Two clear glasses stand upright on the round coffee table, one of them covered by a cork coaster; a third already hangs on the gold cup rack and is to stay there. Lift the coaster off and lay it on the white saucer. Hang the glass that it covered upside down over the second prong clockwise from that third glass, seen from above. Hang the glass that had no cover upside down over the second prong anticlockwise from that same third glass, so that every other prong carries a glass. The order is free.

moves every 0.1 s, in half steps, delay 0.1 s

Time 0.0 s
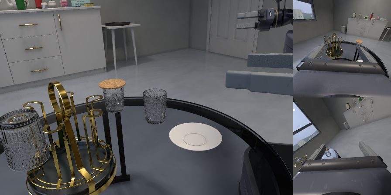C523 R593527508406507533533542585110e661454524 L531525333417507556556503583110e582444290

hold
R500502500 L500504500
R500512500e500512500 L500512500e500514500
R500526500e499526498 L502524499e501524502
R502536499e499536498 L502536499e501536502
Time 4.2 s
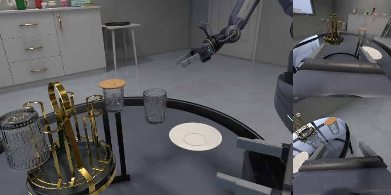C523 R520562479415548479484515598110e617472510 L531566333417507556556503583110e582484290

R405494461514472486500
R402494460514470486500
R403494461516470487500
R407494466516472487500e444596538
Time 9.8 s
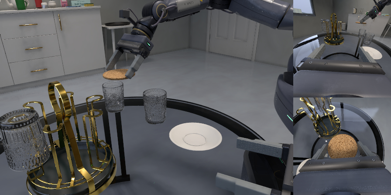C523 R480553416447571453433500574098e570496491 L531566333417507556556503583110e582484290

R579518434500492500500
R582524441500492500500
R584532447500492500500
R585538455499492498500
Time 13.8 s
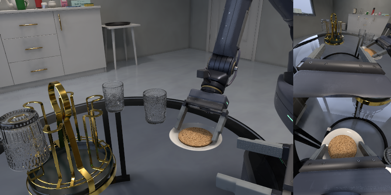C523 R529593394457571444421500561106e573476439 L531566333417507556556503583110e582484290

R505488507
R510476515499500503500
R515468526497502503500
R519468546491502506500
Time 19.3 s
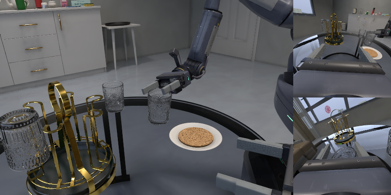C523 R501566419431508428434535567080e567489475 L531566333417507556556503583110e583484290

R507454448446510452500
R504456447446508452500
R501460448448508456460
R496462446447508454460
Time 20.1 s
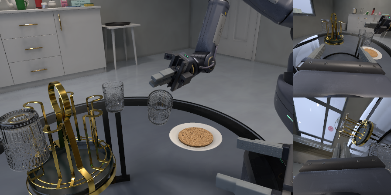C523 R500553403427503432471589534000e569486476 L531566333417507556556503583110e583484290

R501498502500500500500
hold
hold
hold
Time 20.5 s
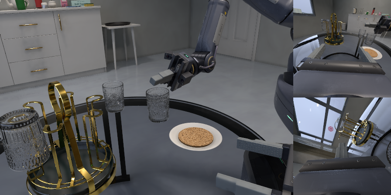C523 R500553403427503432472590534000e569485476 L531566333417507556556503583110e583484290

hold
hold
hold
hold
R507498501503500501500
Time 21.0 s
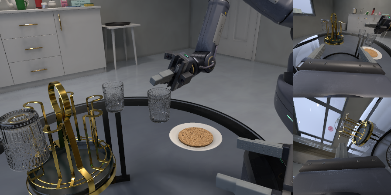C523 R500553403427503432471589534000e569485476 L531566333417507556556503583110e583484290

R515496505506500504500
R525494509511498506500
R536492516517496510500
R548492522525496514500
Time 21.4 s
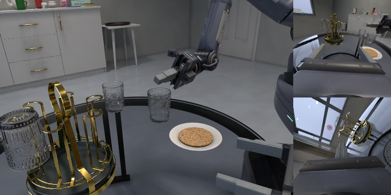C523 R505553405428505431467585541000e572482476 L531566333417507556556503583110e583484290

R552496529527496515500
R551504536528494517500
R546514544531494518500
R538520547530494516500
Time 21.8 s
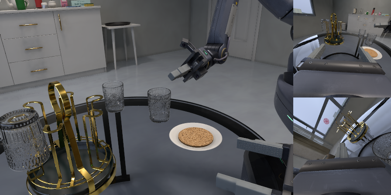C523 R517554414429513430454566559000e578475478 L531566333417507556556503583110e583484290

R532526552530492516500
R526530554531492518500
R522534554531490518500
R517538553530490516500
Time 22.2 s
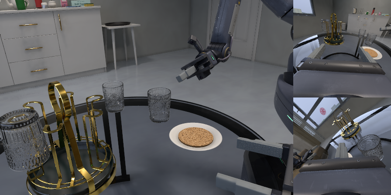C523 R523561425432521430443544569000e580475482 L531566333417507556556503583110e582484290

R513538555528490517500
R508542553528490517500
R500542549528490517540e486518503
R493544548530488516540
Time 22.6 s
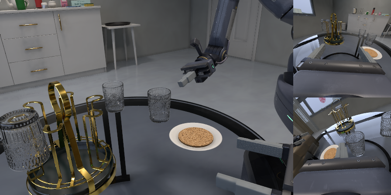C523 R523571437434528430433521571000e579478485 L531566333417507556556503583110e583484290

R488544546528488517540
R486542540523490514540
R486536534520492512540
R489526526514494507540
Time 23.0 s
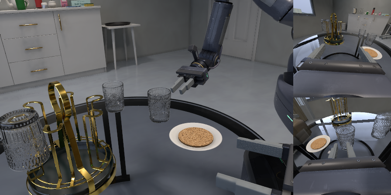C523 R521579444437533430427503568042e575483486 L531566333417507556556503583110e583484290

R495518519506498504540
R498508512503500501540
R500502504500500500527
R498500501
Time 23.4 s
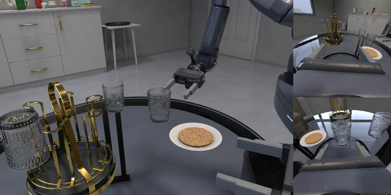C523 R520582447437534430426500567098e574485487 L531566333417507556556503583110e583484290

R500500500
hold
hold
R496500495499500503500
R489504489495500504500
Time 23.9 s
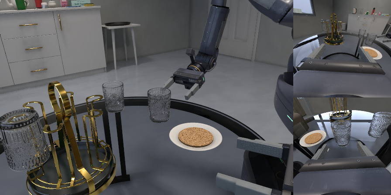C523 R519582446437533430426500567098e574486487 L531566333417507556556503583110e583484290

R480508478490500508500
R470512467487500512500
R459514456484500515500
R457516451483500516500
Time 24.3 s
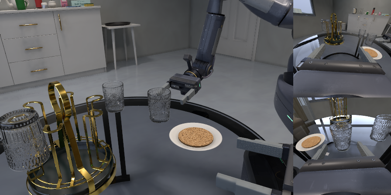C523 R512585439435522428426500567098e568496487 L531566333417507556556503583110e583484290

R460514454486500512500e468556485
R465510462490500508500e475540480
R475504471494500507500
R485502484
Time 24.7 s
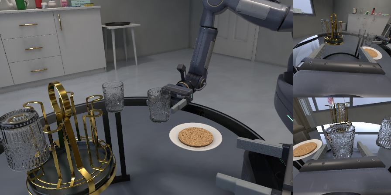C523 R505587431434511426426500567098e563505484 L531566333417507556556503583110e582484289

R493500492
R498498494
hold
hold
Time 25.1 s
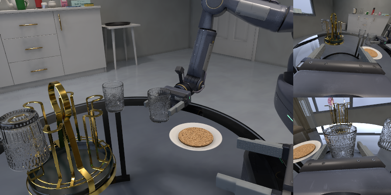C523 R503587429433511426426500567098e562506483 L531566333417507556556503583110e582484289

hold
R501500502500500500460
R501500502500500500460
R501498502500500500460
R501498502500500500460
R502498499500500500460
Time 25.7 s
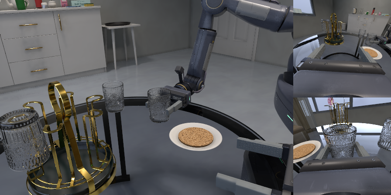C523 R503587429434511426426500567074e562506483 L531566333417507556556503583110e582484289

R502498499500500500490
R502496499500500500490
R500492500500500500490
R500476500
R502456499498500501500
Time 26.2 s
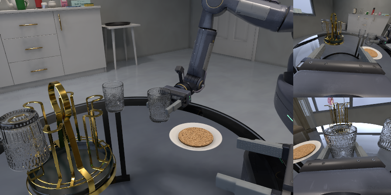C523 R503585429433511426426500567074e563504483 L531566333417507556556503583110e582484289

R500438496492502497500
R496424489485504489500
R490422480476506477500
R486428471465506467500e522454489
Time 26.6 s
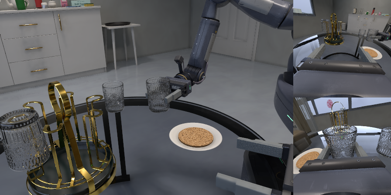C523 R503573428432510427428510568074e568493483 L531566333417507556556503583110e582484289

R483434464456508460500
R481438458450510455500
R480442456447510454500
R480446454445510455500
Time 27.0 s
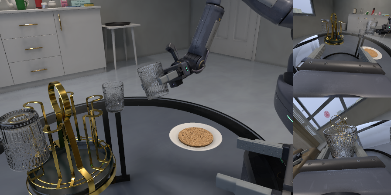C523 R498558418430506429445559559074e571486482 L531566333417507556556503583110e583484290

R479448452445508455500
R478454451447508454500
R477458449447508454500
R476460445444506456500
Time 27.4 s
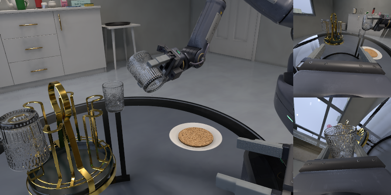C523 R492548407427503432475592530074e571485480 L531566333417507556556503583110e583484290

R475462443444504458500
R473462444444504458500
R476462445444504458500e483516483
R475466443444504458500
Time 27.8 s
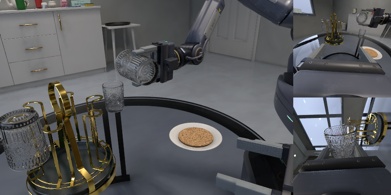C523 R486540394425498434508599488074e568489478 L531566333417507556556503583110e583484290

R474468439444504458500
R472472442442502458500
R474474441444502462500
R474476439444502462500
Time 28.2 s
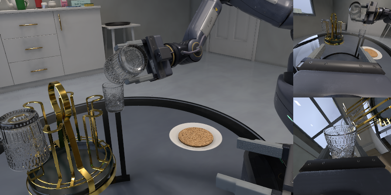C523 R480534381422495438536578449074e562497473 L531566333417507556556503583110e583484290

R479478437441500461500
R487486441442498463500
R491494439443498465500
R490502442448498467500
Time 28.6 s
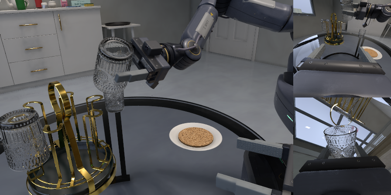C523 R476532369421491440552541425074e557508466 L531566333417507556556503583110e583484290

R483508447456498470500
R474510452465498477500
R473508464474498484500
R476504477486498493500
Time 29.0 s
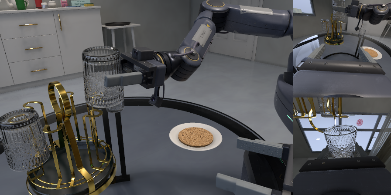C523 R471534357419489442558505419074e553521457 L531566333417507556556503583110e583484290

R482500488495500498500
R491500495
R499498498
hold
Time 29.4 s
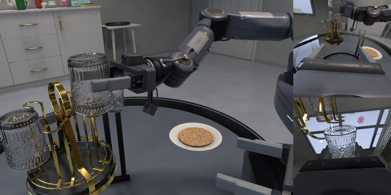C523 R468535354419489442558500419074e553523454 L531566333417507556556503583110e583484290

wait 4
R501494502
hold
hold
hold
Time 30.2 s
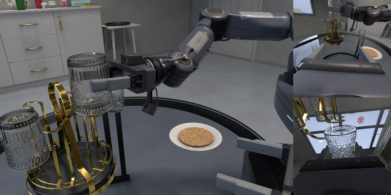C523 R467535354419489442558500419074e553523454 L531566333417507556556503583110e583484290

R503502501
R503510501
R503524501500498500500
R503536501
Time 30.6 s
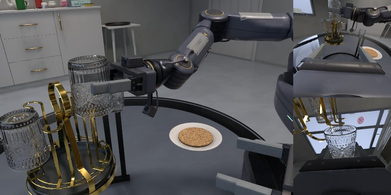C523 R468539354420489442559500419074e553525455 L531566333417507556556503583110e583484290

R502548499e498532494
R500558500
R501562502499500498500
R499558503
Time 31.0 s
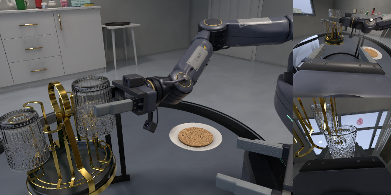C523 R467550354420490442559500419074e553534453 L531566333417507556556503583110e583484290

R501550502
R501542502
R501528502
R500518500
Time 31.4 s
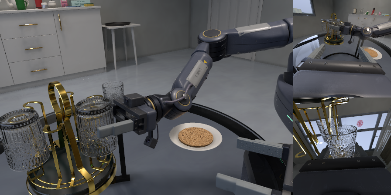C523 R467560354420490441559500419074e553541452 L531566333417507556556503583110e583484290

R501508502
R503504501
hold
hold
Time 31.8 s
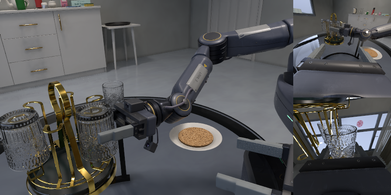C523 R467562355420490442559500419074e554542452 L531566333417507556556503583110e583484290

R500500500500500500510
R501500502500500500508
R503500501
hold
hold
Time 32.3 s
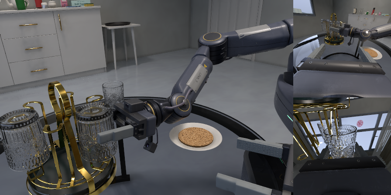C523 R467562354420490442559500419082e554542451 L531566333417507556556503583110e583484290

R501496502
R503496503
R509496505
R518498512
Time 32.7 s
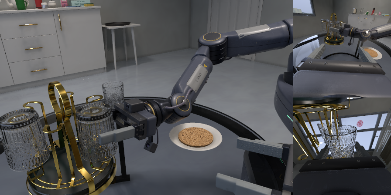C523 R467562355420490442559500419082e554542452 L531566333417507556556503583110e583484290

R531498524
R546498535503500501500e501484551
R558496548508500503500e504478563
R562494559516502509500e507464571
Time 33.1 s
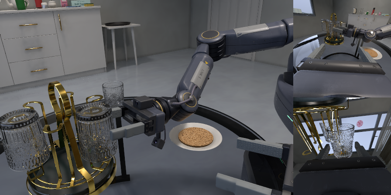C523 R475562361419490442559501419082e554539463 L531566333417507556556503583110e582484289

R557492568530502516500e509446570
R550490571544502523500e511428560 Le504500505
R541484574554504528500
R533486577559502530500
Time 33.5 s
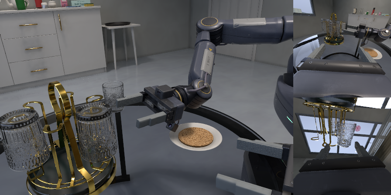C523 R487560375419495441555530422082e557524477 L531565333417507556556502583110e583484290

R528492579565500532500
R520496582565500534500
R513502581565498532500
R508506585565496532500
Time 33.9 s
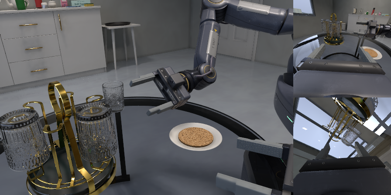C523 R492559392419504441542574447082e563505484 L531566333417507556556503583110e583484290

R506508586565494532500
R504510585562494531500
R502512585564492530500e527448509
R501514584564490530500e524456506
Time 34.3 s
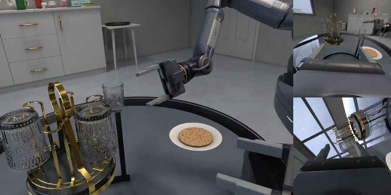C523 R493562414420515442520598498082e570492487 L531566333417507556556503583110e583484290

R498514581562488531500e522468506
R494518582561486529500e520476507
R491520585561484529500e516482507
R490520584559484530500
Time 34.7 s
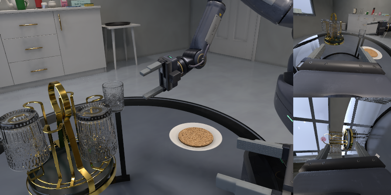C523 R493566429421523443499592540082e575486489 L531566333417507556556503583110e583484290

R491520581559482530500
R490518584562480531500
R489516586561478529500
R488514582559478528516
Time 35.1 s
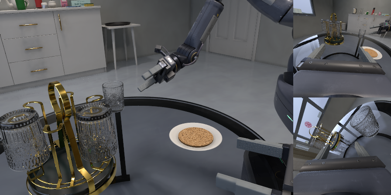C523 R490570448423532444472562574082e576485490 L531566333417507556556503583110e583484290

R487514585561476529500
R484514573554476528500
R480518564545478527500
R476526542531484524500
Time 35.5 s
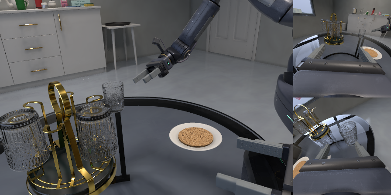C523 R487574465426539446449518584093e576488492 L531566333417507556556503583110e583484290

R473532519519490520500
R475530501509494516500
R483522494500498511500
R488514492
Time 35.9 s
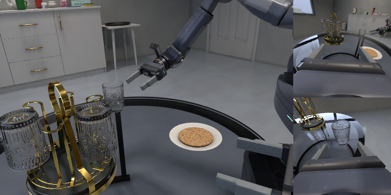C523 R481580468425536445441500581098e571497493 L531566333417507556556503583110e583484290

R493508494
hold
R500498500498500501500
hold
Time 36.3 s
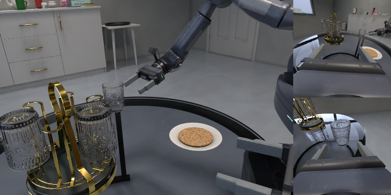C523 R480582467424535445441500581098e571499493 L531566333417507556556503583110e583484290

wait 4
R502500499
hold
hold
hold
R496500495499500503500
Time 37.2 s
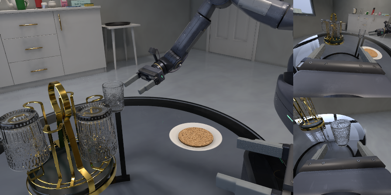C523 R480582467424534445441500581098e570499493 L531566333417507556556503583110e583484290

R489502489498500505500
R477506481493500509500e483532494
R464510474489502515500e475552493
R453514463488500518500
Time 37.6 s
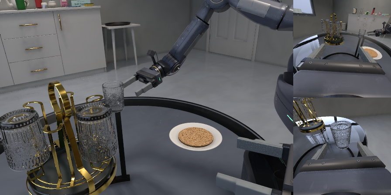C523 R475584463422526443441500581098e567506492 L531566333417507556556503583110e583484289

R448514461488500518500
R453512463489500515500
R460510469492502512500
R470504478494502507500
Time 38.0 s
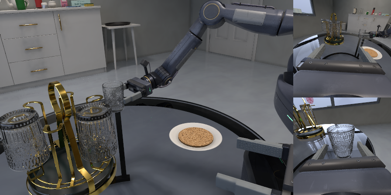C523 R464587455419512442442500581098e562520489 L531566333417507556556503583110e583484289

R481502484497500503500
R491498493
R497498497
hold
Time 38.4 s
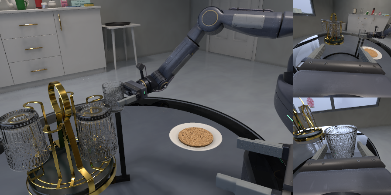C523 R461587453419511442442500581098e561523487 L531566333417507556556503583110e583484289

hold
R502498499500500500460
R502498499500500500460
R500498500500500500460
R501498502
R503498501500500500460
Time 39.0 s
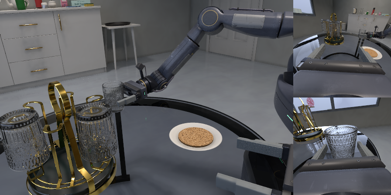C523 R461587453419511442442500581084e561523487 L531566333417507556556503583110e583484289

R503498501500500500460
R502498499501500502490
R500498500500500500490
R500498500500500500490
